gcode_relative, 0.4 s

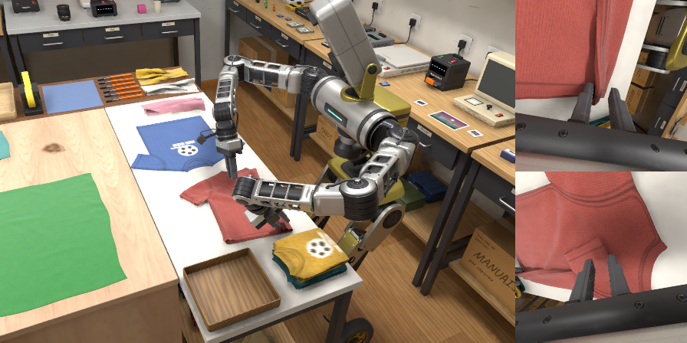R 402 -114 897, 1 41 -91, -1 -91 -41, 20. L 365 150 893, -61 -5 -79, -79 5 61, 23. Base. Camera 905 961 1767, -39 -71 -58, -89 45 5

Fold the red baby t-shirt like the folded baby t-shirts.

T1 G91 G1 X-0.8 Y-9.1 Z20.8
T2 G91 G1 X13.2 Y0.2 Z17.2
